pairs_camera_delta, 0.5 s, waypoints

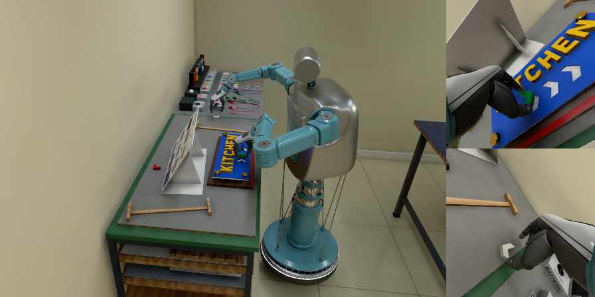R -41 -245 2271, -3 86 51, -93 16 -32, 35, tips 15 12 124, 15 81 125, 6 43 74. L 92 31 1747, -2 86 50, 99 7 -8, 19, tips 16 -23 124, 15 -69 125, 7 -45 63. Base. Camera 1820, 2 -86 -50

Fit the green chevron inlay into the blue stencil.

R: position x=+0 y=+0 z=-1 rotation rx=+0.1 ry=+0.1 rz=+0.0 grip=+1 thumb thumb_x=+0 thumb_y=-1 thumb_z=+0 index index_x=+0 index_y=+0 index_z=+0 middle middle_x=+0 middle_y=+0 middle_z=+0 | L: position x=+0 y=+16 z=+7 rotation rx=+0.0 ry=+0.1 rz=+0.0 grip=-15 thumb thumb_x=+1 thumb_y=-16 thumb_z=-4 index index_x=+2 index_y=+16 index_z=-4 middle middle_x=+0 middle_y=+0 middle_z=+0 | base forward=+0 left=+0 turn_left=+0.0
